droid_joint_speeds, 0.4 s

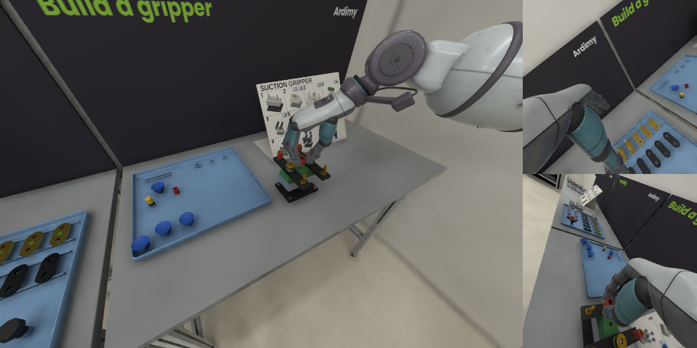R joints 141 75 -99 125 113 -58 -21, 571 -226 169, 3 4 -100, 38 92 5, 7, tips 21 44 153, 33 73 155, 9 70 154. L joints 45 81 36 116 88 -104 21, 505 547 357, 0 0 -100, -100 0 0, 119, tips 21 14 152, 30 -130 154, 6 -130 154. Torso joints 368. Base. Head -15 42. Camera 237 -22 445, 72 -19 -67, -26 -97 0

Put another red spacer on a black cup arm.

[-0.02, 0.24, 0.12, -0.08, 0.14, -0.22, -0.23, 1.00, 0.000, 0.000, 0.000, 0.000, 0.000, 0.000, 0.000, 0.000, 0.000, 0.00, 0.00, 0.00, 0.00, 0.00, 0.00, 0.00, 0.00, 0.000, 0.000, 0.000, 0.000, 0.000, 0.000, 0.000, 0.000, 0.000, 0.000, 0.000, 0.000, 0.000, 0.00, 0.00]
